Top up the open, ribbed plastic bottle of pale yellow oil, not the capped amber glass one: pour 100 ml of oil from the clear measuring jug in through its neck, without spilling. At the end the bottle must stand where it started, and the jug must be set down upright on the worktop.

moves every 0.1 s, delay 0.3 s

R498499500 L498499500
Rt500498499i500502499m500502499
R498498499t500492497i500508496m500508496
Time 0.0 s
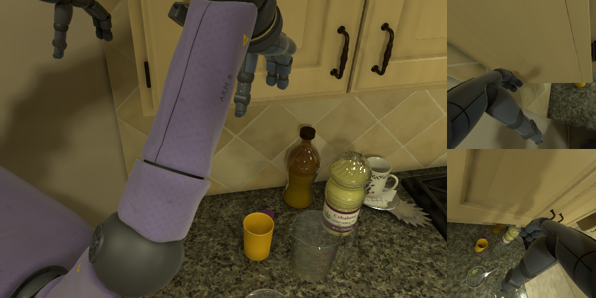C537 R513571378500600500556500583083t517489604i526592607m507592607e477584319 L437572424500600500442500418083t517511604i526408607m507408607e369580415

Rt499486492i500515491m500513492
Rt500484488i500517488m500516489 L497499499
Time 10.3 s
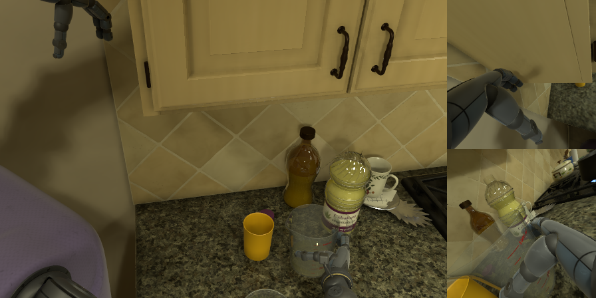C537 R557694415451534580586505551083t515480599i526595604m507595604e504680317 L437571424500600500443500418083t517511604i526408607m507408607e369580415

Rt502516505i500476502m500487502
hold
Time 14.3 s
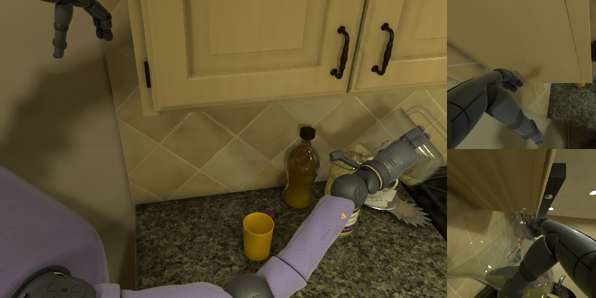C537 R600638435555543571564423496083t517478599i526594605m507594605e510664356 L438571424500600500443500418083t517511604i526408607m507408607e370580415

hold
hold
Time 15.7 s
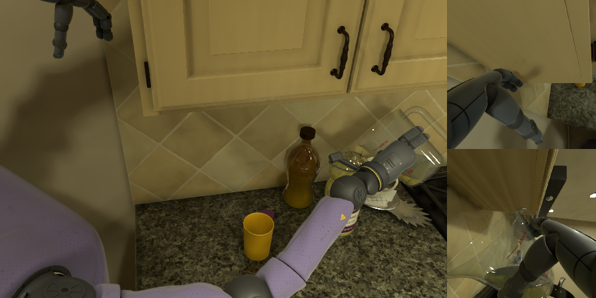C537 R600638435557542571562422497083t517478599i526594605m507594605e510665356 L438571424500600500443500418083t517511604i526408607m507408607e370580415

R496497501497500495500
R496495501497500494500
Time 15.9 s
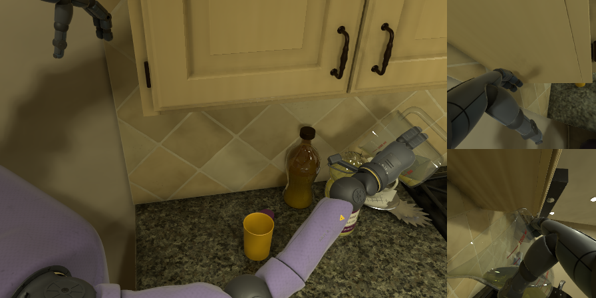C537 R600639436558542570559419499083t517478599i526594605m507594605e510666357 L438571424500600500443500418083t517511604i526408607m507408607e370580415

R495493501497500494500
R496493501497500495500
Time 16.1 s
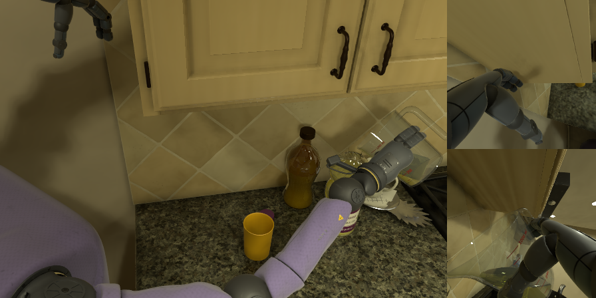C537 R600640437560542569556417501083t517478599i526594605m507594605e510666357 L438571424500600500443500418083t517511604i526408607m507408607e370580415

R496493500497500496500
R496494499498500497500
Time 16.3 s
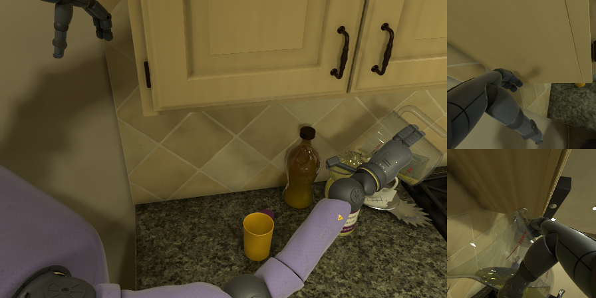C537 R600639437561541568553415503083t517478599i526594605m507594605e510666357 L438571424500600500443500418083t517511604i526408607m507408607e370580415

R497495499499500498500
R497496500
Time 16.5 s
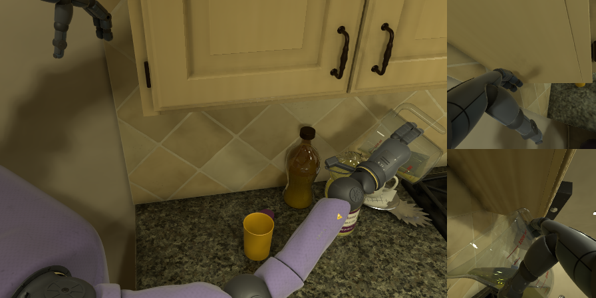C537 R599638437563540567550413505083t517478599i526594605m507594605e510666357 L437571424500600500443500418083t517511604i526408607m507408607e370580415

R497496500500500499500
hold
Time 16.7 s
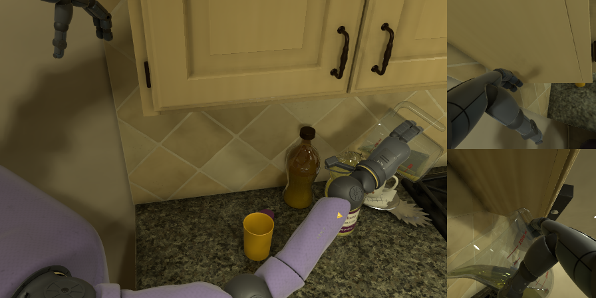C537 R599637437564540566548412507083t517478599i526594605m507594605e510666357 L437571424500600500443500418083t517511604i526408607m507408607e370580415

R497497499499500499500
hold
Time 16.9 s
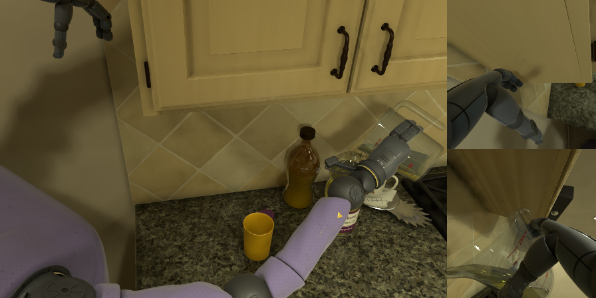C537 R599637437564540566547412507083t517478599i526594605m507594605e510665357 L438571424500600500443500418083t517511604i526408607m507408607e370580415

R498496499500500499500
hold
